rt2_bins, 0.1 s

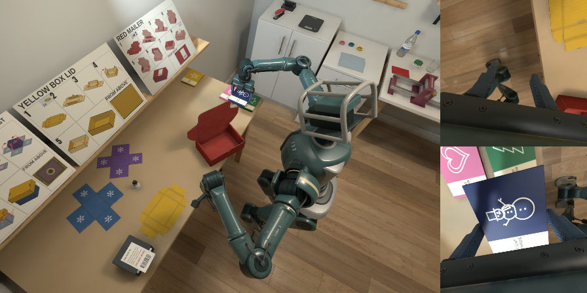R 497 -277 948, 0 0 -100, -100 1 0, 106. L 326 385 972, 0 1 -100, 87 -50 -1, 60. Base. Camera 168 716 1957, 22 -51 -83, -88 -48 6

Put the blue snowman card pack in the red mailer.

0 128 143 127 128 128 128 18 128 128 128 128 128 128 116 128 128 128
